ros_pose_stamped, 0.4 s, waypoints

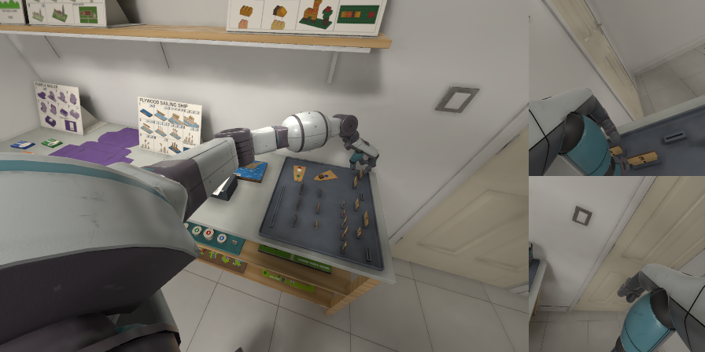R 648 -246 496, 0 0 -100, 100 0 0, 119, tips 21 -14 152, 30 130 154, 6 130 155. L 917 212 88, 5 -8 -100, -68 72 -9, 14, tips 22 -34 154, 23 -82 155, 9 -54 92. Base. Head 48 44. Camera 174 60 641, 49 53 -69, 74 -68 0
right_pose: {position: {x: 0.6480, y: -0.2465, z: 0.4963}, orientation: {x: -0.707, y: -0.707, z: -0.001, w: 0.001}}
right_gripper: {position: 0.1190}
right_thumb: {thumb_x: 0.0213, thumb_y: -0.0136, thumb_z: 0.1519}
right_index: {index_x: 0.0300, index_y: 0.1296, index_z: 0.1536}
right_middle: {middle_x: 0.0057, middle_y: 0.1303, middle_z: 0.1545}
left_pose: {position: {x: 0.9174, y: 0.2119, z: 0.0880}, orientation: {x: -0.369, y: 0.928, z: -0.046, w: 0.006}}
left_gripper: {position: 0.0138}
left_thumb: {thumb_x: 0.0215, thumb_y: -0.0338, thumb_z: 0.1535}
left_index: {index_x: 0.0233, index_y: -0.0820, index_z: 0.1547}
left_middle: {middle_x: 0.0086, middle_y: -0.0540, middle_z: 0.0924}
base: {forward: 0.0000, left: 0.0000, turn_left: 0.000}
head: {pan: 0.829, tilt: 0.767}

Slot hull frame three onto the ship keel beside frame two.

right_pose: {position: {x: 0.6481, y: -0.2462, z: 0.4962}, orientation: {x: -0.707, y: -0.707, z: -0.001, w: 0.001}}
left_pose: {position: {x: 0.9138, y: 0.2097, z: 0.0505}, orientation: {x: -0.364, y: 0.930, z: -0.046, w: 0.006}}
left_gripper: {position: 0.0019}
left_thumb: {thumb_x: 0.0216, thumb_y: -0.0444, thumb_z: 0.1535}
left_index: {index_x: 0.0243, index_y: -0.0742, index_z: 0.1548}
left_middle: {middle_x: 0.0086, middle_y: -0.0538, middle_z: 0.0922}
base: {forward: 0.0000, left: 0.0002, turn_left: 0.000}
